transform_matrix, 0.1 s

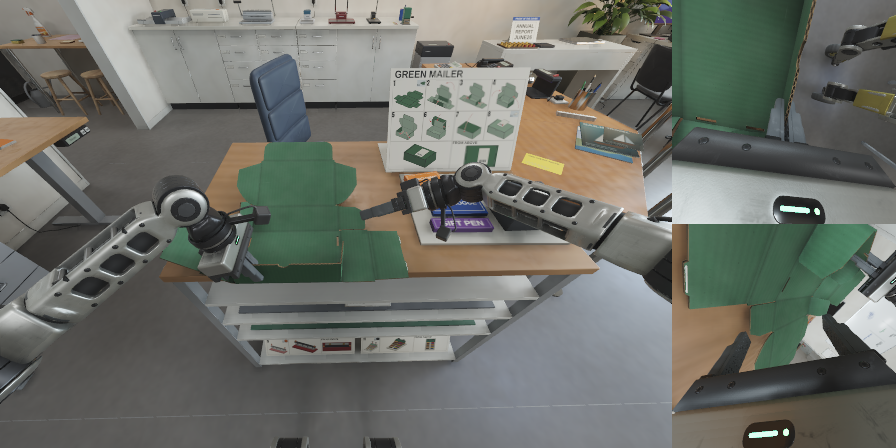R 521 -89 937, 13 85 -52, -67 45 58, 101. L 380 162 901, 1 -29 -96, -100 -2 0, 2. Base. Head 0 47. Camera 120 0 1328, 68 0 -73, 0 -100 0
right matrix: -0.728 -0.674 0.125 0.521 -0.275 0.455 0.847 -0.089 -0.628 0.582 -0.517 0.937; gripper: 0.101
left matrix: 0.018 -1.000 0.010 0.380 -0.958 -0.020 -0.285 0.162 0.285 -0.005 -0.958 0.901; gripper: 0.002
base: 0.000 0.000 0.000
head: 0.001 0.819

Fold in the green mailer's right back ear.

right matrix: -0.888 -0.434 0.148 0.564 -0.115 0.524 0.844 -0.066 -0.444 0.733 -0.515 0.925; gripper: 0.110
left matrix: 0.020 -1.000 0.006 0.380 -0.961 -0.021 -0.276 0.162 0.276 0.000 -0.961 0.901; gripper: 0.000
head: 0.000 0.817
